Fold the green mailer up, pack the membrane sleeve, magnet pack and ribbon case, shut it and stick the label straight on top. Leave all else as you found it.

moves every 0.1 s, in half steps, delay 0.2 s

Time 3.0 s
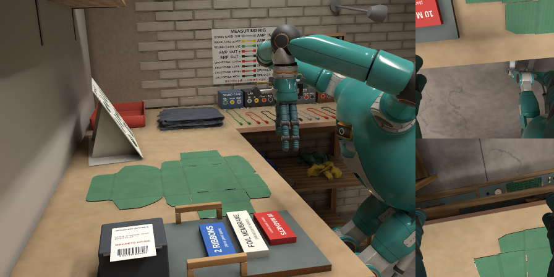C516 R565580605500600500500500400126t500425646i512574647m488574647e563533679 L546570491500600499499501600126t500575645i512426647m488426647e611536464

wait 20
R495500496498502501500
R489502491494502502500
R483502485489504502500
R476500480486506505500e502502506
R467500474483508507500e502502506
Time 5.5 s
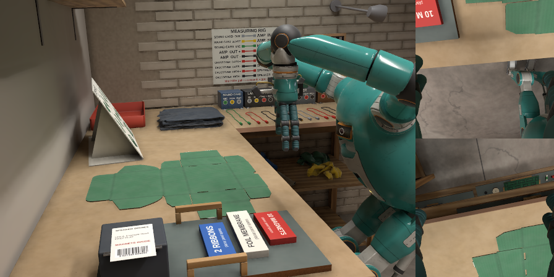C516 R562580603499600495499495400126t500425646i512574647m488574647e563534679 L546570491500600499499501600126t500575645i512426647m488426647e611536464

R458500468478510508500e500506507
R449498465477510509500e500508510
R439496464474512511500e501508512
R431494463470512513500e502510513
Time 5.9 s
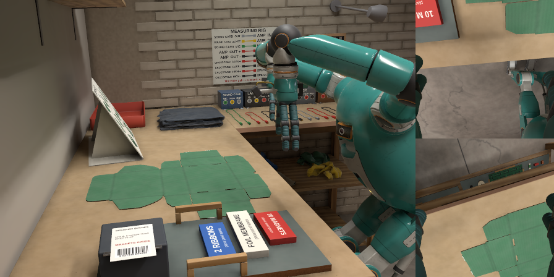C516 R553580596493598481492480402126t500425646i512574647m488574647e563535681 L546570491500600499499501600126t500575645i512426647m488426647e611536464

R422488464468512517500e502510513
R412482468466514521500e501514516
R403476472463514523500e503514518
R395472478462514526500e503516518
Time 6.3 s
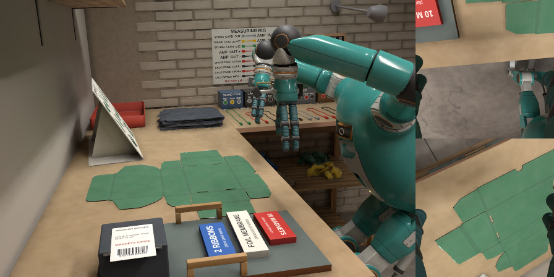C516 R533576586476587457486453413126t500425646i512574647m488574647e563538683 L546570491500600499499501600126t500575645i512426647m488426647e611536464

R389466487464512529500e503516518
R386460496465512534500e504516519
R385454506466512538500e505516521
R388450517468510542500e505518521
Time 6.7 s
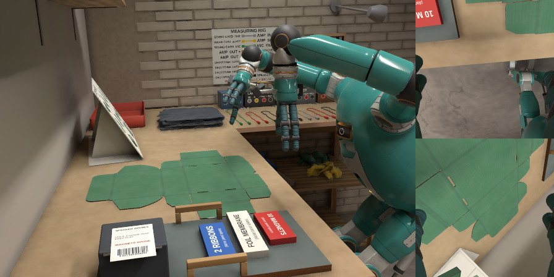C516 R507568584453565440493429430126t500425646i512574647m488574647e564541687 L546570491500600499499501600126t500575645i512426647m488426647e611536464

R391446529470506545500e506520523
R401446539474504547500e508516522
R411446547478502549500e508516522
R424444552482498551500e509518523
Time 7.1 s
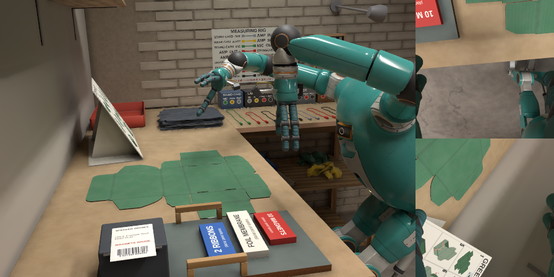C516 R486558589436536432513418444126t500425646i512574647m488574647e565545691 L546570491500600499499501600126t500575645i512426647m488426647e611536464

R440446554490494556500e508520522
R458454551498492560500e505522518
R475458544506488564500e502524513
R492470535517482566500e504520512
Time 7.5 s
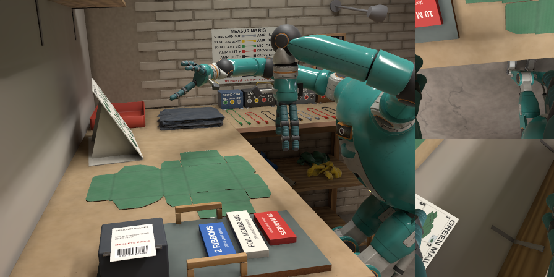C516 R472544601432499427553430452126t500425646i512574647m488574647e566548695 L546570491500600499499501600126t500575645i512426647m488426647e611536464

R508480529523478569500e501518509
R522496514534474571500e497518502
R532508497543472573500
R538522481550470575500
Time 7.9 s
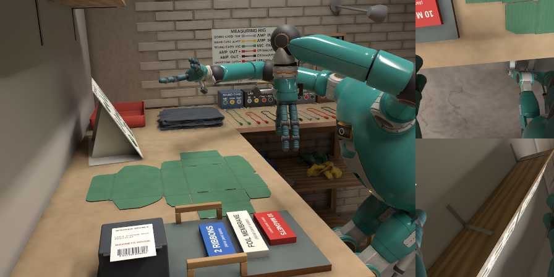C516 R475541606452485414587479455126t500425646i512574647m488574647e567552697 L546570491500600499499501600126t500575645i512426647m488426647e611536464

R538528471555468576500
R535540466558468574500
R530546470558468569500
R525554480560466566500e480484458
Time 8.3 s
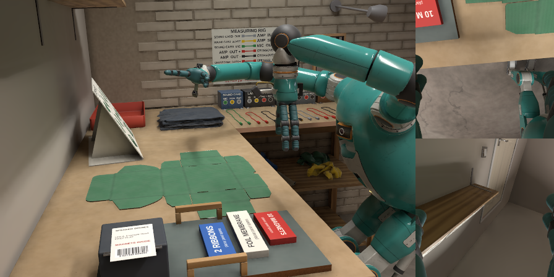C516 R484549600479504402588545483126t500425646i512574647m488574647e564550692 L546570491500600499499501600126t500575645i512426647m488426647e611536464

R519556492561466560500e484488460
R513560505561466553500
R507560517559466547500
R503554529557468541500
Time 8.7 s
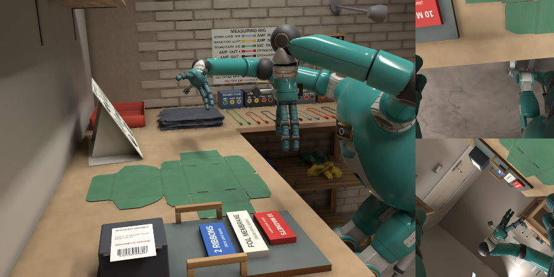C516 R488561599493538408562574526126t500425646i512574647m488574647e560547683 L546570491500600499499501600126t500575645i512426647m488426647e611536464

R500548539556470535500e492480464
R499540547553472527500e489486464
R496532551551474521500e494486463
R496522554549476517500e495486465
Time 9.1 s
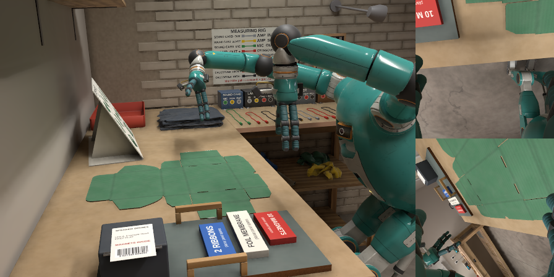C516 R488574609499575433527564571126t500425646i512574647m488574647e559542674 L546570491500600499499501600126t500575645i512426647m488426647e611536464

R496514554545478513500
R499508552540482509500
R500502549536486507500
R500498546532488504500
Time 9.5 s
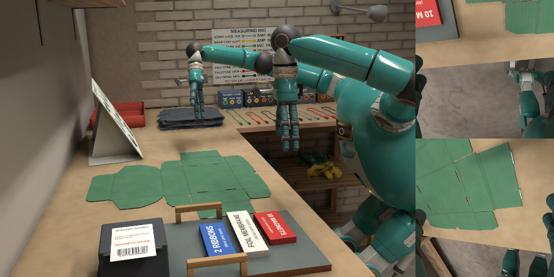C516 R487577620500590457511542590126t500425646i512574647m488574647e558539667 L546570490500600499499501600126t500575645i512426647m488426647e611536464

R503496539528490502500e500494483
R504496534524492503500
R502494528520494501500
R503494522514496500500
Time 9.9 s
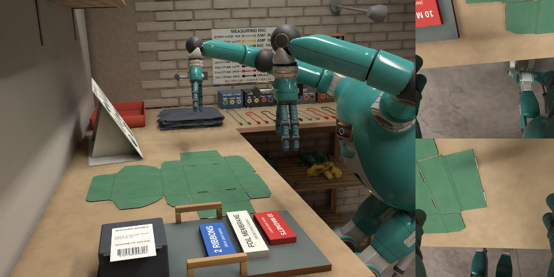C516 R488576630499598478502522597126t500425646i512574647m488574647e558537664 L546570491500600499499501600126t500575645i512426647m488426647e611536464

R502496513510496500500
R501496509
R501498502502500499500
hold
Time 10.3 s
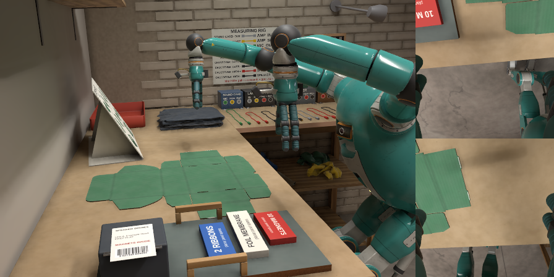C516 R488575634500599486499514599126t500425646i512574647m488574647e558535662 L546570491500600499499501600126t500575645i512426647m488426647e611536464

hold
hold
Rt500508500i500492500m500492500 L476502521503500501500t500492500i500509500m500509500
Rt500512500i500488500m500488500 L449504545504500499500t500488500i500512500m500512500e449486525
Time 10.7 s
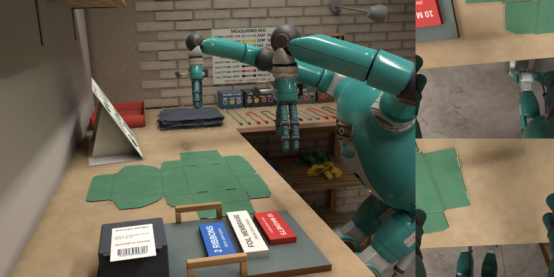C516 R488575633500599486500514599126t500425646i512574647m488574647e558535662 L545570491499600500499500600126t500575645i512426647m488426647e611536464

R498502501t500511500i500489500m500489500 L430508561504500499500t500489500i500511500m500511500
Rt500509499i500490499m500490499 L422510566504500499500t500491499i500511499m500511499
Rt500507500i500489500m500489500 L423508568506500501500t500493500i500511500m500511500
Rt500506500i500489500m500489500 L423506568506500501500t500494500i500511500m500511500
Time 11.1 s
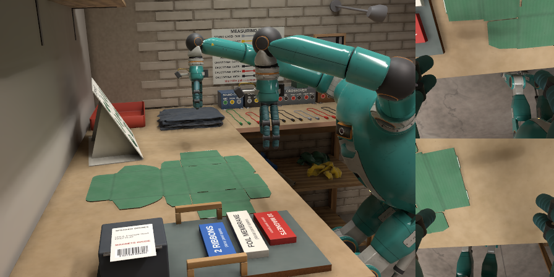C516 R488575634500599486500514599103t500439646i512559647m488559647e558536661 L529571504500600503499497600103t500561646i512442647m488442647e597532472

Rt500506500i500488500m500488500 L420508567506500501500t500494500i500512500m500512500e431482565
Rt500507500i500489498m500489498 L418508568506500501500t500493500i500512497m500512497e435484572
Rt500507500i500489493m500489493 L421506569507500503500t500493500i500512493m500512493
Rt500508499i500488487m500488487 L423508568506500501500t500492500i500513486m500513486
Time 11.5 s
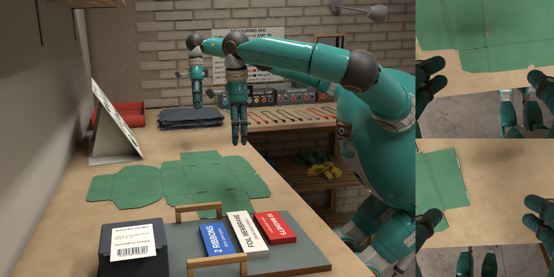C516 R488575633500599486500514599084t500446646i512547646m488547646e558536661 L514573518500600507499493600084t500555646i512454646m488454646e581529486

Rt500508498i500488486m500488486 L420508567506502501500t500491498i500512487m500512487
Rt500509494i500489490m500489490 L422506566506502501500t500491495i500510491m500510491
Rt500509491i500489495m500489495 L431506558506500501500t500491491i500510496m500510496
Rt500511488i500490499m500490499 L443504547t500490487i500509498m500509498
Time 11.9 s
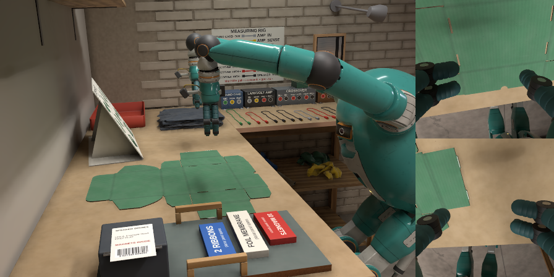C516 R488575634500599486500514599056t500457642i512530631m488530631e558536661 L494575534501599512500488599055t500543643i512471632m488471632e566532507

Rt500512489i500495500m500495500 L467502526502500503500t500489488i500506499m500506499
Rt500509493i500496500m500496500 Lt500490492i500504500m500504500
Rt500507497 Lt500492497
Rt500505499 Lt500494499
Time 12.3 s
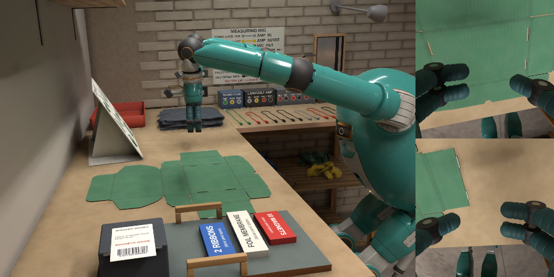C516 R488575634500599486500514599035t500470630i512522631m488522631e558536661 L488575539500599514500486599035t500530630i512478631m488478631e560536520

Rt500505500 Lt500495500
Rt500505499 Lt500495500
Rt500504500 B503502503
Rt500502499i500498499m500498499 Lt500499499i500501499m500501499 B510508510
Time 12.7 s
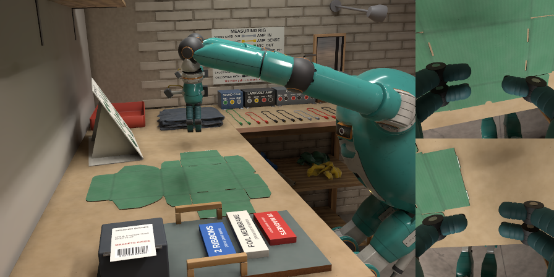C516 R488575634500599486500514599029t500475630i512521631m488521631e558536661 L488575539500599514500486599028t500524629i512479631m488479631e560535520

Rt500501500i500499500m500499500 Lt500499500i500499500m500499500 B519517520
Ri500501500m500501500 Li500499500m500499500 B527525529
Ri500501500m500501500 Li500499500m500499500 B531529533
B531528533
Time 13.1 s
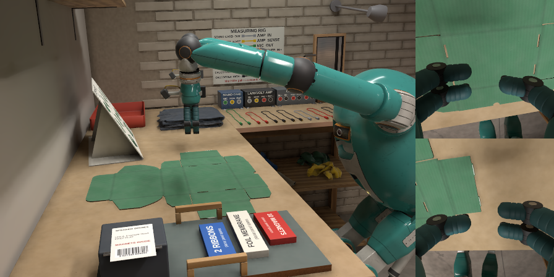C516 R477575613501599486493514599026t500478629i512521630m488521630e547536649 L484575519499599514493486599027t500522629i512479630m488479630e557535508

B527524528
B520517521
B510508510
hold
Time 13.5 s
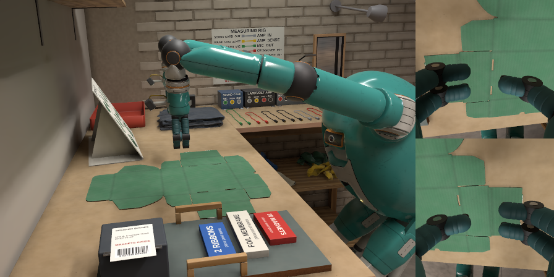C516 R465576589503599487485514598027t500478629i512521630m488521630e531536628 L479576495498599514486486598027t500522629i512478630m488478630e553535488

hold
hold
hold
hold
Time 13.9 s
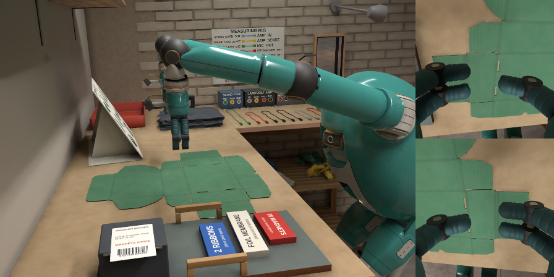C516 R466575590502599486485514598027t500478629i512521630m488521630e531536628 L480575497498599514486486598027t500522629i512478630m488478630e553535488

hold
hold
R499532498 L499532498
R498566497 L499566496
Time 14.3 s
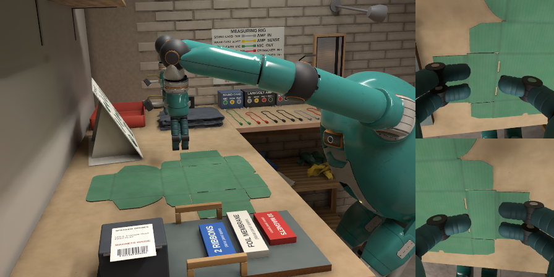C516 R466575590502599486485514598027t500478629i512521630m488521630e531536628 L479575496498599514486486598027t500522629i512478630m488478630e553535488

R496584498 L498584494
R495586496 L497584495
R495586496 L498586494500498500500
R498586497 L498586494
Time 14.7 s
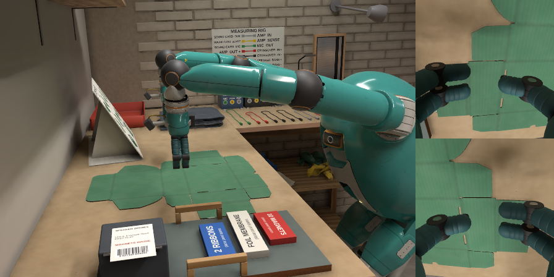C516 R465592589502599486485514598027t500478629i512521630m488521630e528542634 L479592495498599514486486598027t500522629i512478630m488478630e554542481

R498584497 L498584494
R496576498 L498576497
R498558497 L499556498
R499538498 L500538500
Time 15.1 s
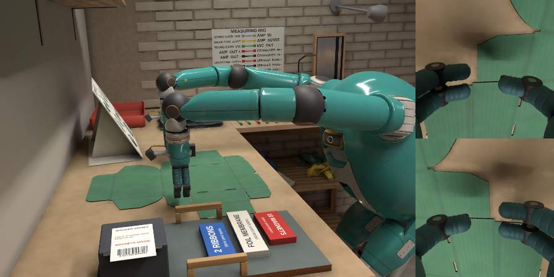C516 R464610588502599486485514598027t500478629i512521630m488521630e527551636 L478610494498599513485486598027t500522629i512478630m488478630e554550477

R500528500 L500528500
R502524499 L501524502
R500516500 L501514502
L499512503502500499500
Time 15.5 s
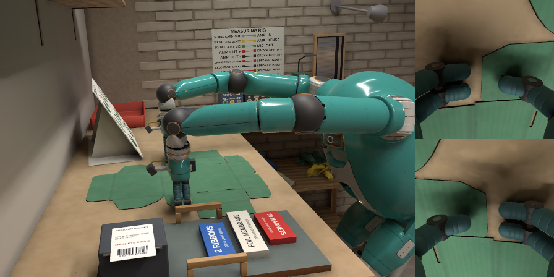C516 R464617588502599486485514598026t500478629i512521630m488521630e526554637 L478616494497599513485487598026t500522629i512479629m488479629e554553476

R499506498i500500501m500500501 L499512503i500500502m500500502
hold
Rm500501502 Li500499503m500499503
R499504488i500501502 L499508513
R502504479 L497506524m500498503
R502504474 L495504528m500499503
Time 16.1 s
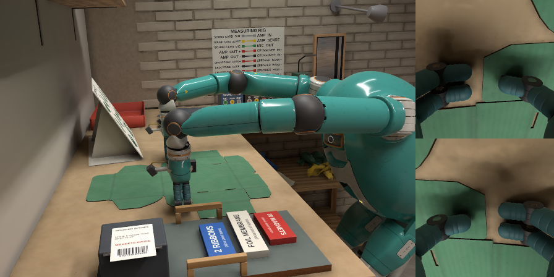C516 R464617588502599487485514598026t500478629i512521630m488521630e526554636 L478616494497599513485487598026t500522629i512479630m488479630e553553476

R503502476 L495502525i500499502
R501496484 L499496516
R500490490m500499501 L500492510
R502486492 L500486507i500502500m500502500
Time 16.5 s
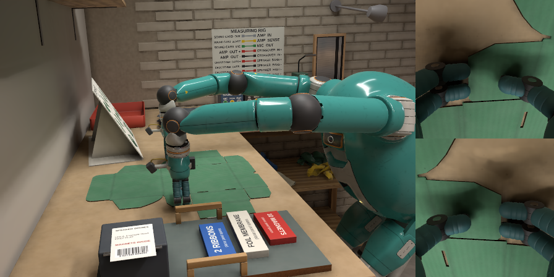C516 R465617584502599487485513598029t500478629i512524632m488524632e526554634 L478615498497599513485487598029t500522629i512476632m488476633e552552478

R502484496i500497499m500496499 L500482507i500503499m500503499
R506486508i500496498 L503488518i500504498m500504498
R508494522i500495498m500495498 L504494531i500505497m500505497e498488508
R507498527i500495498m500495498e504486531 L506496537e497484509
